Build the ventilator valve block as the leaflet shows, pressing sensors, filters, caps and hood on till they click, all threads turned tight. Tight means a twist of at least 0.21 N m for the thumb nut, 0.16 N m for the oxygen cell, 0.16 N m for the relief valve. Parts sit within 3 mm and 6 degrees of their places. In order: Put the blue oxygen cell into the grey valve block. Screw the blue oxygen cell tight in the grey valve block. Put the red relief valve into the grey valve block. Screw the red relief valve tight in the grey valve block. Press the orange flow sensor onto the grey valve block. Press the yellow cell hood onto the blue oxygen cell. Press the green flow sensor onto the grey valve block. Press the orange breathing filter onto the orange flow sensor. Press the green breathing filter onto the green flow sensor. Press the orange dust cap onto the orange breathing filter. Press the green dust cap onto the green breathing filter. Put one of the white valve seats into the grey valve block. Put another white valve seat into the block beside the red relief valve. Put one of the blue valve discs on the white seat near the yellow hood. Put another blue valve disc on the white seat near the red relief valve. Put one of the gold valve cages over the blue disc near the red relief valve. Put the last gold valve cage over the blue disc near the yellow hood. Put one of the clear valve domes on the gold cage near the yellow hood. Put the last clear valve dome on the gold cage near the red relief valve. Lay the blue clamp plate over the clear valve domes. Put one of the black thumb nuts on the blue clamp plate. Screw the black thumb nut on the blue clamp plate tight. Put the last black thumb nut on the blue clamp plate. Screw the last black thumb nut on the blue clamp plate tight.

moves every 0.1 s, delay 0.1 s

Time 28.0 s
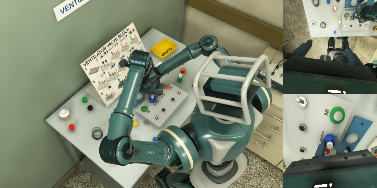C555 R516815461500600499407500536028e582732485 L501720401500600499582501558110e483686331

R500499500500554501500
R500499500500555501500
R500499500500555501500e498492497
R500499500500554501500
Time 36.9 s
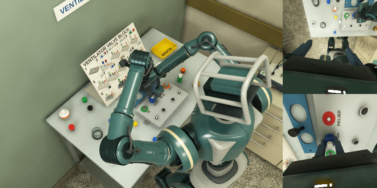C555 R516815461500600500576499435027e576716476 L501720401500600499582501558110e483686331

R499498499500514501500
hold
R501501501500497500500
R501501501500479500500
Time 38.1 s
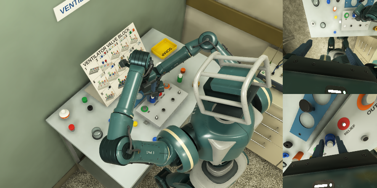C555 R516814461499600499587501550038e580724482 L501720401500600499582501558110e483686331

R500500500501447500500
R500500500501446500500
R500500500500446500500
R501501500500447500500e501505502
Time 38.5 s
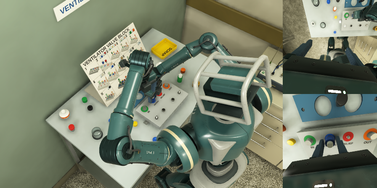C555 R516814461499600500536500593038e581727483 L501720401500600499582501558110e483686331

R500500500500446500500
R500500500501446500500
R500500500501447500500
R500500500501446500500
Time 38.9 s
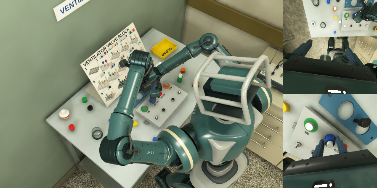C555 R516815461499600500453500588038e582730484 L501720401500600499582501558110e483686331

R500500500501446500500
R500500500501447499500
R500500500500451499500
R500500500500468500500
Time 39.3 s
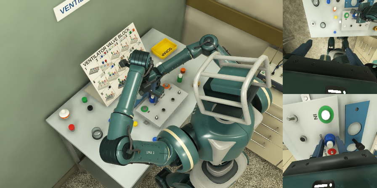C555 R516814461500600500405500532038e583733485 L501720401500600499582501558110e483686331

R500500500500487500500
R500500500
R500500500500500500483
hold
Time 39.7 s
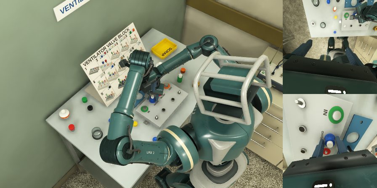C555 R516814461499600500402500521038e583733486 L501720401500600499582501558110e483686331

R500500500
hold
hold
hold
R500500500500521500500e498495498
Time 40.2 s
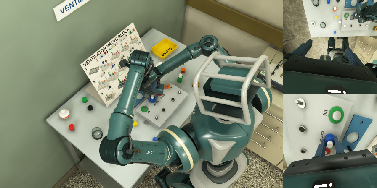C555 R516814461499600500403499523027e583733486 L501720401500600499582501558110e483686331

R500500500500541500500
R500500500499551500500
R500500500499551500500
R500500500499552500500
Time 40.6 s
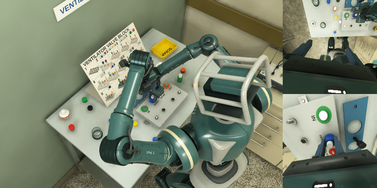C555 R516815461500600500435500576027e582731485 L501720401500600499582501558110e483686331

R500500500499551501500e498491497
R500500500499551501500
R499500500499551501500
R499500500499552500500
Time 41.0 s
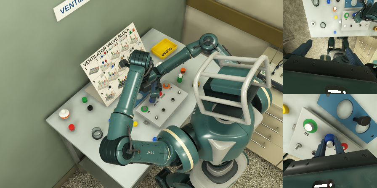C555 R516815461500600500503500600027e581728483 L501720401500600499582501558110e483686331

R499500500499550501500
R499500500499544501500
R499500500499537501500
R499500500499533501500
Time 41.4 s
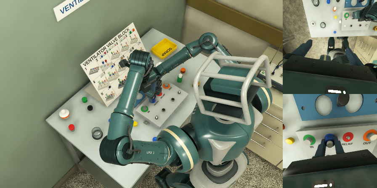C555 R516815461500600500560500580027e580726482 L501720401500600499582501558110e483686331

R500500500500495500500
hold
hold
hold
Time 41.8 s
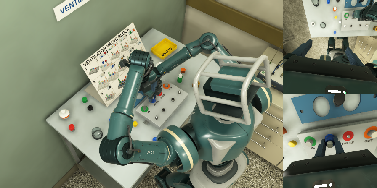C555 R516815461499600500558501582027e581726483 L501720401500600499582501558110e483686331

hold
R501500499500513500500
R501500499500524500500
R501500499500521500500
hold
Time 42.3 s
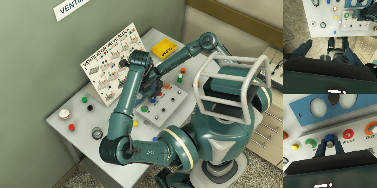C555 R516815461499600500572500569028e580725482 L501720401500600499582501558110e483686331

hold
R500500500
R500500500500502499514
hold
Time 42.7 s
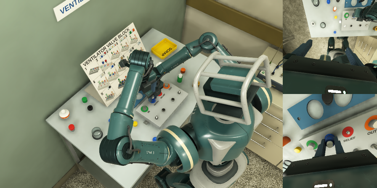C555 R516815461500600500575500567027e580725482 L501720401500600499582501558110e483686331

hold
hold
R500499500
R500491500
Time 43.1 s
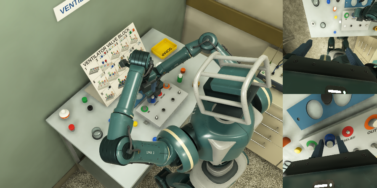C555 R516815461500600500575500566041e580725482 L501720401500600499582501558110e483686331

R500480499
R503470499
R507465500499500500500
R517466508498500499500
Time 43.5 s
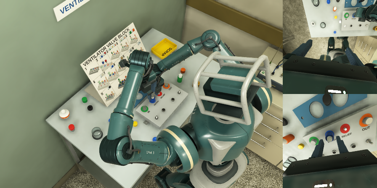C555 R517804461500600500576500566041e584719482 L501720401500600499582501558110e483686331

R528470517497501498500e532482511
R535480527497501497500e537486513
R537489533497501497500e539495515
R538497536498502497500e540501515
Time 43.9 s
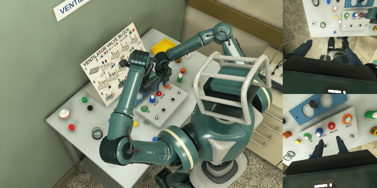C555 R532794472503600495577500564041e598714488 L501720401500600499582500558110e483686331

R539500536498502498500e541502513
R540501534499502499500
R541501534501503500500
R541500532502503501500
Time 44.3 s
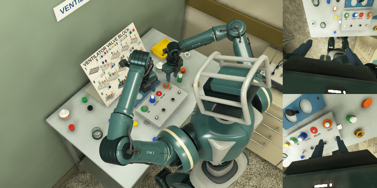C555 R549795487504600495579500561041e616715492 L501720401500600499582500558110e483686331

R542497531503503501500
R543493530503502501500
R542490529503500502500
R540487528502498502500
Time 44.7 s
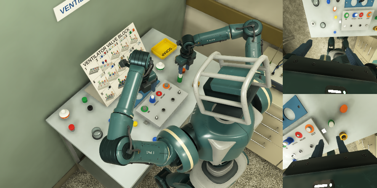C555 R564792498501600498580500560041e636716492 L501720401500600499582500558110e483686331

R539486527502497501500e541512494
R534489524501496500500
R528496520501495500500
R518505514
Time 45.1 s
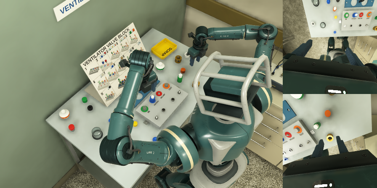C555 R579788508499600500577500564041e651721489 L501720401500600499582500558110e483686331

R509513507500498499500
R503511502
hold
hold
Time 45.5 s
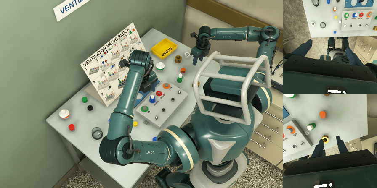C555 R581791510500600500575500566041e653723489 L501720401500600499582501558110e483686331

hold
hold
L497499500501499500500
L492498499502496500500
L486496499504494499500
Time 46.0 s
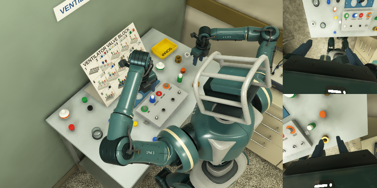C555 R581791509500600500575500566041e653723489 L499720401500600501579499561110e482687330

L480494498506491499500e499507487
L474493496507489498500e500508483
L468493494508487498500e498511481
L462494492509485497500e496516480
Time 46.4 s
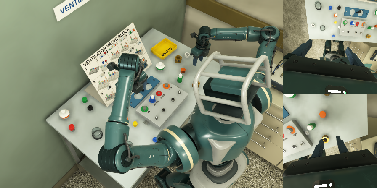C555 R581791509500600500575500566041e653723489 L489717400502599511570491571110e481690324

L457495489510482496500e495520478
L452497486511480496500e495523477
L448501482511479495500e494526476
L445506479511479494500e493529478
